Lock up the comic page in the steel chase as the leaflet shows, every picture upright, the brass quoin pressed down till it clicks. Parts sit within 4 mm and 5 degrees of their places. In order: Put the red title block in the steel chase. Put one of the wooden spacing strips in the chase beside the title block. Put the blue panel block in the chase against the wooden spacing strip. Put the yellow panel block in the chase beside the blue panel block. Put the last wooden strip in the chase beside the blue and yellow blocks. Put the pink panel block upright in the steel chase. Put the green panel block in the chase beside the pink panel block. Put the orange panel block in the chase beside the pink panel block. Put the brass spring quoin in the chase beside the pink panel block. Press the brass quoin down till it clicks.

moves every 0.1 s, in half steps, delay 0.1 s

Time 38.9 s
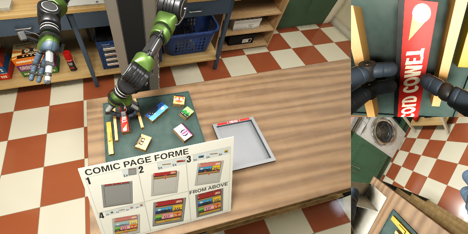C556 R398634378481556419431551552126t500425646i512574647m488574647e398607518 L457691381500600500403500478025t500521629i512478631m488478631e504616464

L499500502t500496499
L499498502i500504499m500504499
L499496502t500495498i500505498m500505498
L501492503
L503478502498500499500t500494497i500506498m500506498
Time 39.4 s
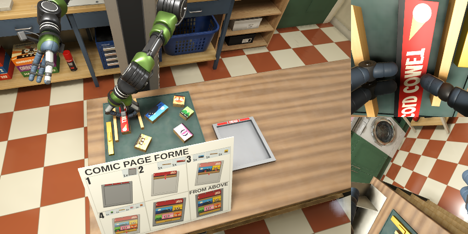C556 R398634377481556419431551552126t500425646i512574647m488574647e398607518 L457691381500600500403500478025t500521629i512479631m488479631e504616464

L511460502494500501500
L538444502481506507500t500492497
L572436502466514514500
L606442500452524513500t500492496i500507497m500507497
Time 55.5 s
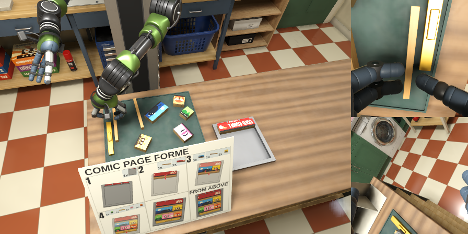C556 R398634377481556419431551552126t500425646i512574647m488574647e398607518 L448682372505600501403505477013t500516629i512486631m488486631e498614453

L503534502500500500500
L504536500
L504538500
L503534502
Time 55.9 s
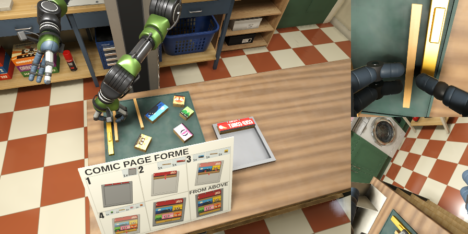C556 R398634377481556419431551552126t500425646i512574647m488574647e398607518 L448687372505600501403505477013t500516629i512486631m488486631e498614452

L502528504
L501518503500500500500
hold
hold
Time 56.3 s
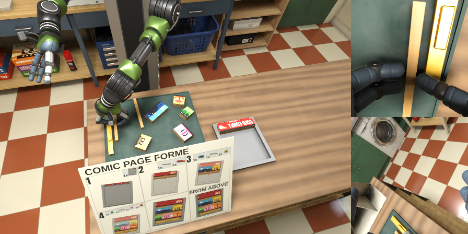C556 R398634377481556419431551552126t500425646i512574647m488574647e398607518 L449692372505600501403505477013t500516629i512486631m488486631e498613451

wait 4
L502498504
hold
hold
hold
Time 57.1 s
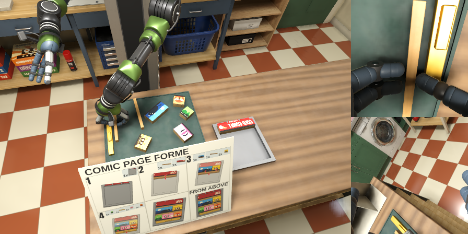C556 R398634377481556419431551552126t500425646i512574647m488574647e398607518 L449693372505600501403505477013t500516629i512486631m488486631e498613451

Lt500498500i500502500m500502500
Lt500495500i500505500m500505500
Li500505500m500505500
Lt500495500i500505500m500505500
Li500501500m500505500
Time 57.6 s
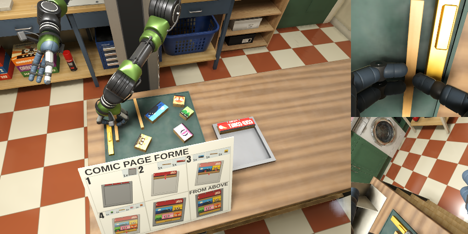C556 R398634377481556419431551552126t500425646i512574647m488574647e398607518 L449693372505600501403505477005t500512630i512489631m488490631e498613451

Lt500498499i500502499m500502499
Lt500497497i500503497m500503497
Lt500495497i500505498m500505497
Li500505498
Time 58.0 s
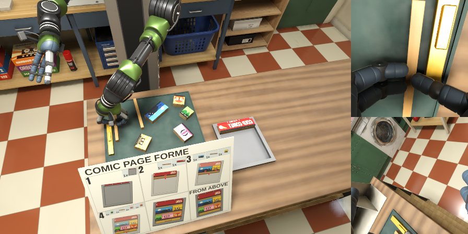C556 R398634377481556419431551552126t500425646i512574647m488574647e398607518 L449693372505600501403505477003t500510629i512490631m488490631e498613451

L501496503t500494497
L501494503i500506497m500506497
L503482502t500493496
L509464501496498502500
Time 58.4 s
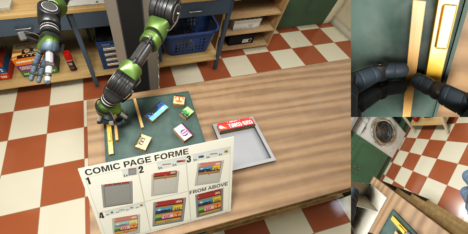C556 R398634377481556419431551552126t500425646i512574647m488574647e398607518 L449692372505600501403505477003t500510629i512490631m488491631e498613451

L535448500483490508500
L570438501468480518500t500491495i500507496m500507496
L607438502458468523500
L633444502455458524500
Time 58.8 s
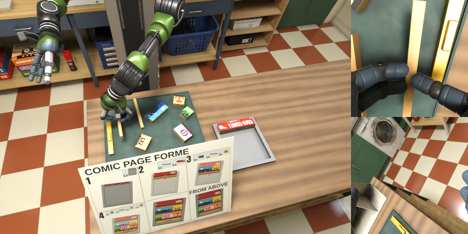C556 R398634377481556419431551552126t500425646i512574647m488574647e398607518 L456684371499599490405496470003t500510629i512490631m488491631e502615459

L646456499457452520500t500490494i500508496m500508496
L652466497463448517500
L653476496468444513500
L654482494471442513500
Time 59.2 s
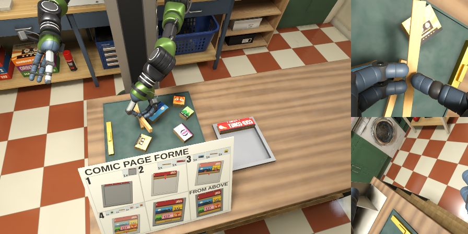C556 R398634378481556419431551552126t500425646i512574647m488574647e398607518 L481676370493594466419474448003t500510629i512491631m488491631e509616481

L654488494476440509500
L657492493481440507500
L657498493490440508500
L657500493498440508500
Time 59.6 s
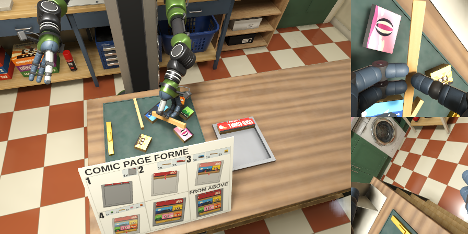C556 R398634378481556419431551552126t500425646i512574647m488574647e398607518 L507674369501588452443461428003t500510629i512491631m488491631e506615491

L656502490506440506500
L656504488515440507500
L656506488523442509500
L658510487530442512500
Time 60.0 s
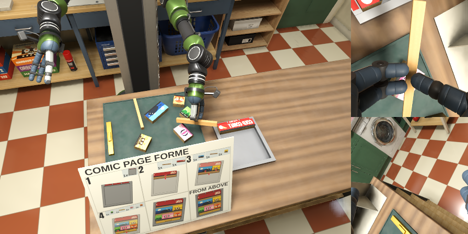C556 R398634378481556419431551552126t500425646i512574647m488574647e398607518 L534674367512590459473463411003t500510629i512491631m488491631e503616487

L658516487540444515500
L658522487548446520500
L651528487554452524500
L638532489553458525500
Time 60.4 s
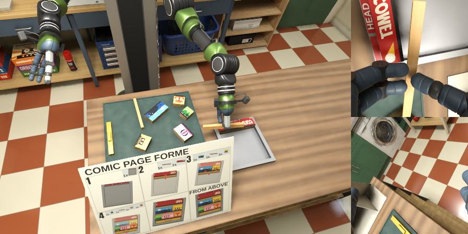C556 R398634378481556419431551552126t500425646i512574647m488574647e398607518 L561678365511598485506485401003t500510629i512491631m488491632e510616469

L602534490547470522500
L561534496540480520500
L526526500526490511500
L508512502513496506500
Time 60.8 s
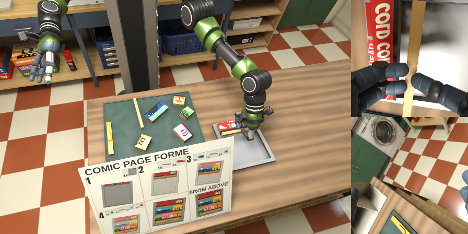C556 R398634377481556419431551552126t500425646i512574647m488574647e398607518 L577685364497599514523514404003t500510629i512491631m488491632e526610445

hold
hold
hold
hold
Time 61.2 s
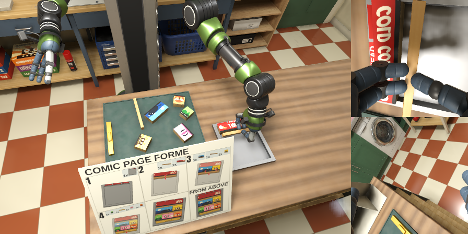C556 R398634378481556419431551552126t500425646i512574647m488574647e398606518 L578686364496598517524518405003t500510629i512491631m488491632e529608441

hold
hold
L497498501
hold
hold
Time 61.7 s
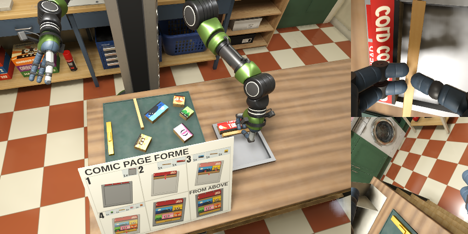C556 R398634377481556419431551552126t500425646i512574647m488574647e398607518 L578686364496598517524518405003t500510629i512491631m488491632e529608441

hold
L498506503499500506500
L499514506495500511500
L500518507496500514500
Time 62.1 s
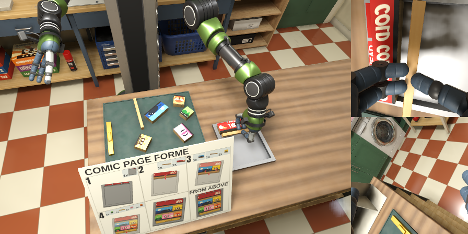C556 R398634377481556419431551552126t500425646i512574647m488574647e398606518 L577687364494598517524518404003t500510629i512491631m488491632e529608441

L501516506495500511500
L502510504498500508500
L502506504
L503504502
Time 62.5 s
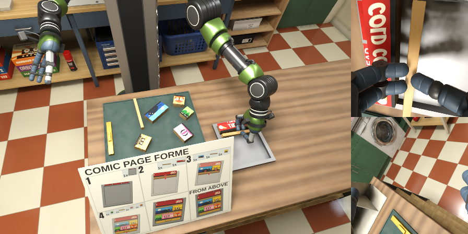C556 R398634377481556419431551552126t500425646i512574647m488574647e398606518 L578690364488598515523517404003t500510629i512491631m488491632e532607440

L503502502
L502504501500500496500
L499506502501500491500
L496510502502500489500
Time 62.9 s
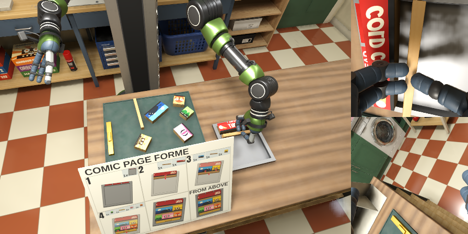C556 R398634377481556419431551552126t500425646i512574647m488574647e398606518 L578690364488598515523517404003t500510629i512491631m488491632e533607440

L496510502502500489500
L494510501502500492500
L494506501502500492500
L497504501
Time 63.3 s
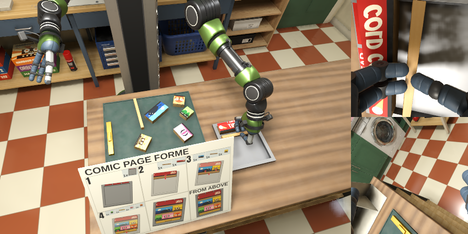C556 R398634377481556419431551552126t500425646i512574647m488574647e398606518 L578692364494599516524517404003t500510629i512491631m488491632e531607440

L499500502
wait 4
L498498503
hold
hold
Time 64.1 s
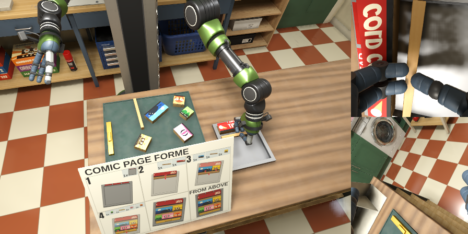C556 R398634377481556419431551552126t500425646i512574647m488574647e398606518 L578693364496599517524517404003t500510629i512491631m488491632e530607440

hold
L499496502t500492495i500506497m500506497
Lt500497498i500502499m500502499
L497494501t500501500i500499500m500499500
L497492501t500502500i500498500m500498500
L499488502t500504500i500496500m500496500
